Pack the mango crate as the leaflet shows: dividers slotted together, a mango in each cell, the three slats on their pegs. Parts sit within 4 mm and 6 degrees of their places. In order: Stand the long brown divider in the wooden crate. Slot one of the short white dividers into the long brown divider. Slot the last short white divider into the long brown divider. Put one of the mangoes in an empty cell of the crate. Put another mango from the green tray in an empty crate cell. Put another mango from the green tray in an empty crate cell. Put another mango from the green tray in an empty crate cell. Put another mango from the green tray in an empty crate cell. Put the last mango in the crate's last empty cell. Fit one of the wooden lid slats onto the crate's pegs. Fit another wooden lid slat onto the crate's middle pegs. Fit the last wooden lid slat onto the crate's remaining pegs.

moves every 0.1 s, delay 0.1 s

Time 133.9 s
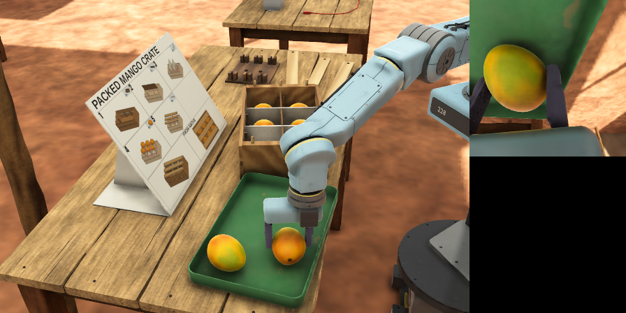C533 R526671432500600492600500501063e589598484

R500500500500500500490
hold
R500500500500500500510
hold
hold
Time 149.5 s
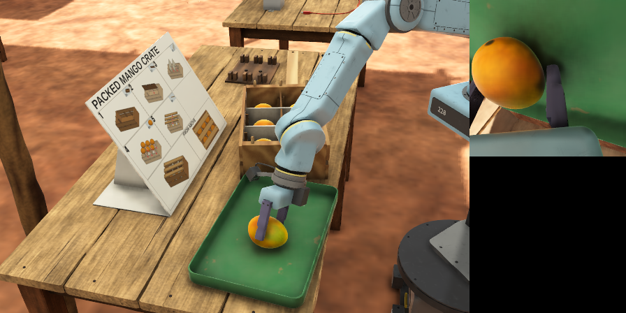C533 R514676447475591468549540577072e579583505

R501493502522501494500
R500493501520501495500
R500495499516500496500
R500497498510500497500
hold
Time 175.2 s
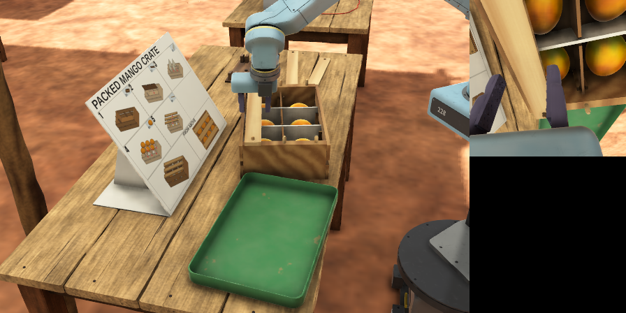C533 R514645525500599517600501493050e585556525

R528495556500502499500
R529498556
R529500556500502500500
R529501556500502500500e513484525
R529503556500502500500
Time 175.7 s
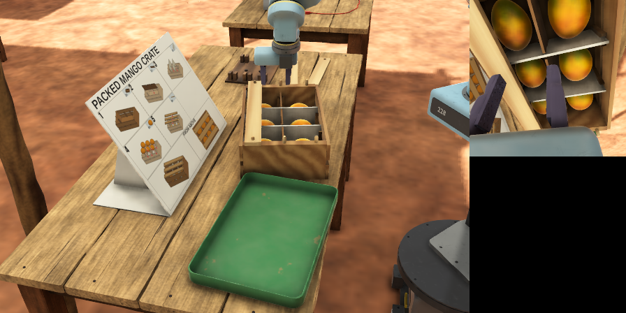C533 R529642555501599517599501490050e594542540

R529505556500502500500
R528506556500502500500
R528508555500502499500
R528511555500502499500
R528514555500502500500
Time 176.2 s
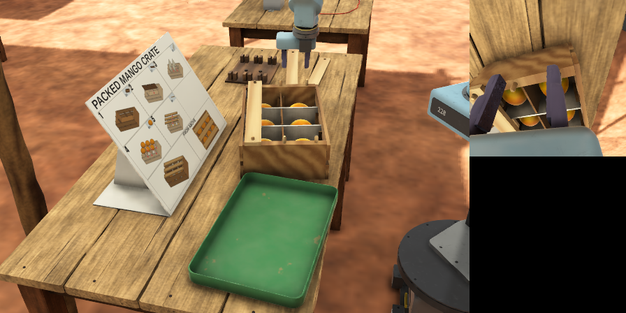C533 R546645585502599516599501486050e599537556

R527519553500502500500
R526525550500502500500
R521531541500502500500
R515534529
R508530516
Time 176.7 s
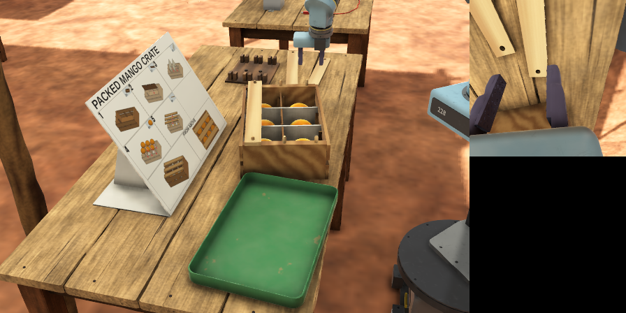C533 R560657613503599516598500482050e599542575

R503523507
R501512501
hold
hold
hold
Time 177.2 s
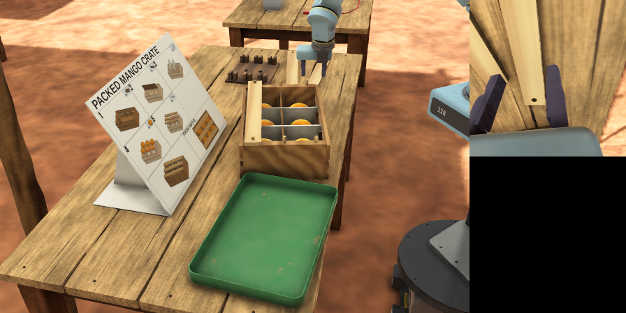C533 R563667617503599516598500482050e595548580

R498507501501506500500
R496515502501512500500
R496519501500512500500
R498518501500509500500
R499515501500505500500
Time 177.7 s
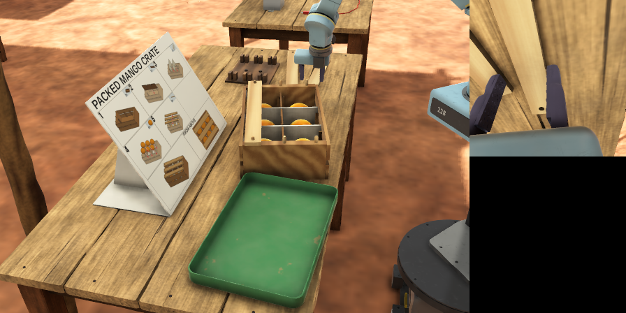C533 R561672618505599516595500470050e591552580

R498512500
R498507501
R498504501
hold
hold
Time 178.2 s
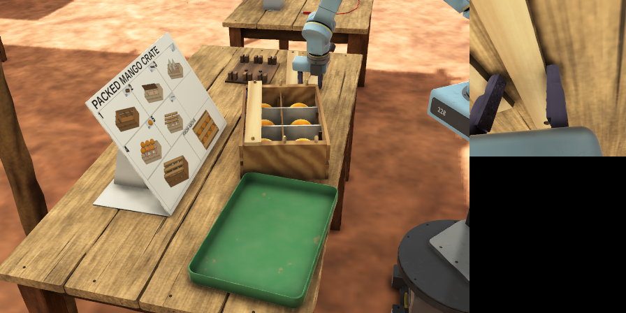C533 R561678618506599516594500465050e588557581

hold
R500500500500500500460
R499500500500500500460
R499500500500500500460
R500500500500500500460
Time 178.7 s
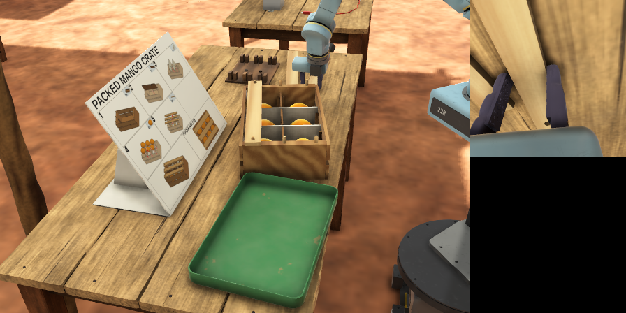C533 R560678618506599516594500465038e587557581

hold
hold
R500494500
R500483500e505489493
R500470498
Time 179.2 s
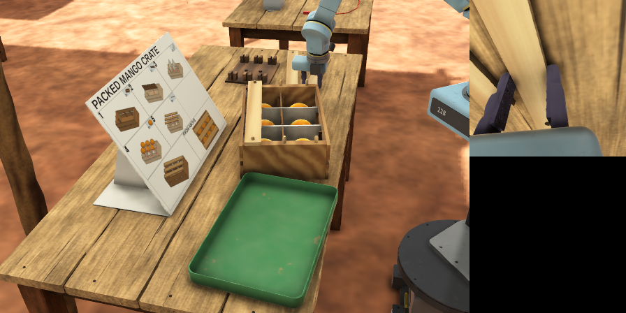C533 R560676618506599516594500465037e588557581

R498458494500499500500
R495450486500497499500
R492448475500496499500
R489454464500496500500
R487463455500496500500
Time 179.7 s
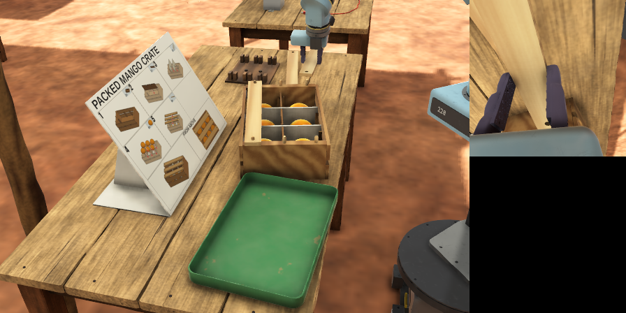C533 R558652610505599516595500469037e597542571

R484474448500496499500
R482482444500495500500
R481489442500495500500
R482494441500495500500
R482498441500495500500
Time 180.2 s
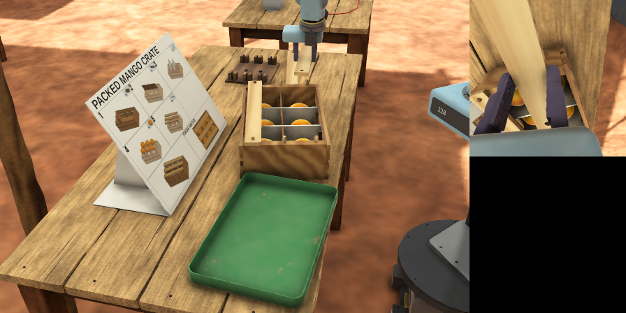C533 R548640580503599516597500478037e603534554

R482501442500495500500e495506468
R481503441500495500500
R481505441500495500500
R482507442500495500500
R482508441500496500500
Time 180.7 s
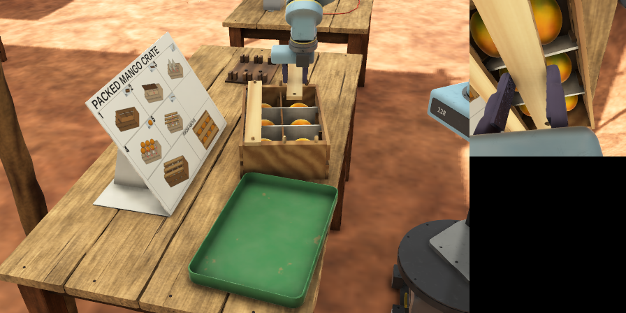C533 R538642548502599517599500487037e599537537

R483509444500497500500
R485508452500497501500
R488508462
R492508472500499500500
R495507484
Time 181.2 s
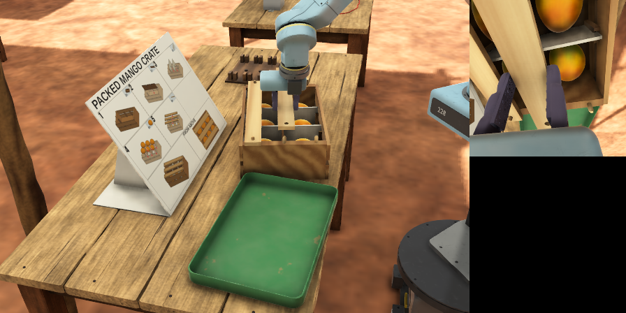C533 R529646522501599517600501493037e594546523

R498503494
hold
hold
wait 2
R500502501
R500504501
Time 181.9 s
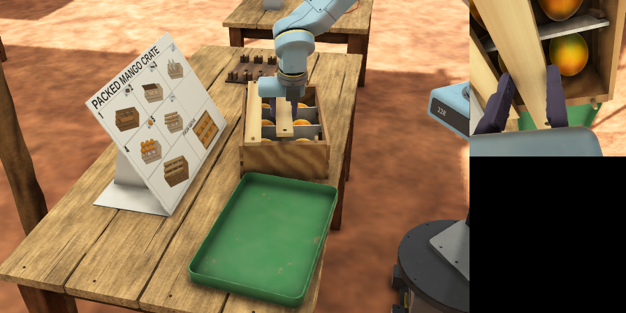C533 R528648519501599517600500493037e593548521

R500504501499500500500
R500503500
R500503500
R500504500
R500505500
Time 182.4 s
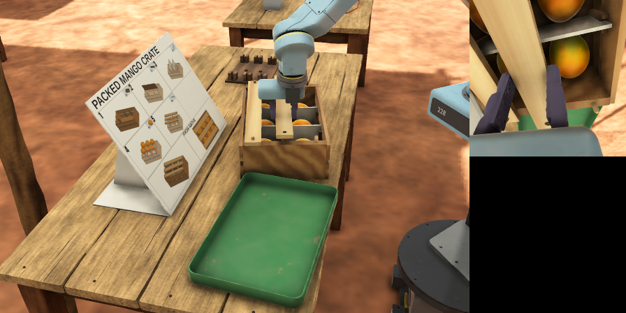C533 R528649519501599516600500493037e592549521

R500505500
R501506500
R501506500
R500505500
R500504500
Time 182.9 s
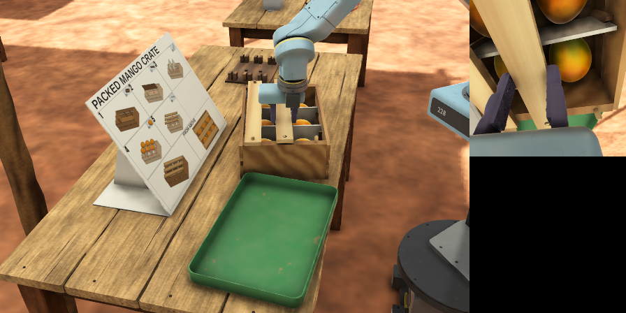C533 R528652519500599516600501493037e591550521

R500502500
hold
hold
R500501500500500500513
hold
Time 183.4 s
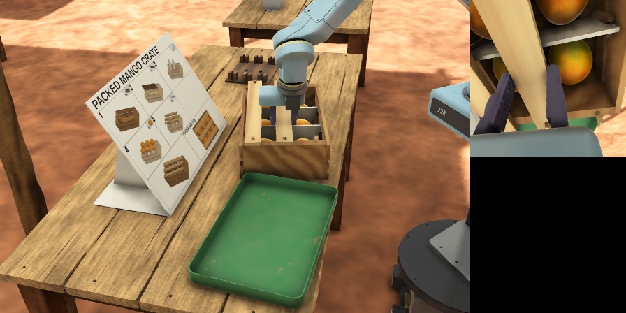C533 R528654519501599517600501493037e590551520

R500500500
hold
R501496500
R503489500
R504481506
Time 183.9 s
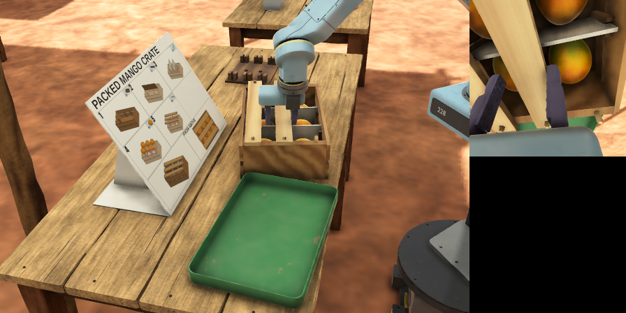C533 R529652519501599517600500493050e591551520

R504476515
R505478531
R507486547500499500500e508484523
R509492558e506486527
R510496559500499500500
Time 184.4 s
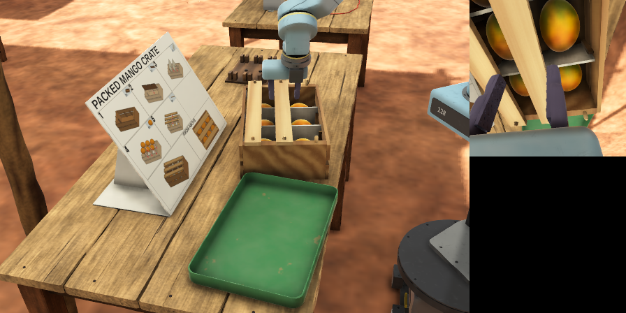C533 R532642536500599517600501494050e596542528

R509498560500498500500
R509500561500498499500
R509501560500498499500
R510502560500498500500
R510503560500498500500
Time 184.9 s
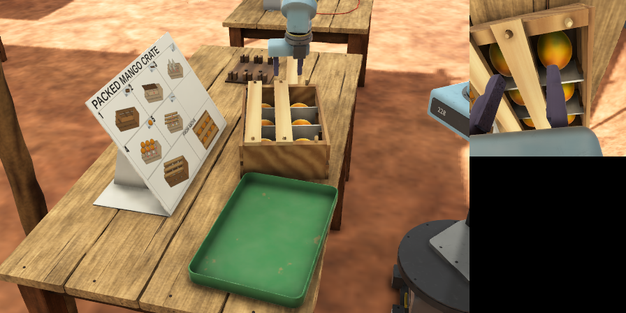C533 R538642569501599516600500497050e598538546

R509505560501498500500
R509507561501498500500
R509508560500498500500
R509510558500498500500
R508513559
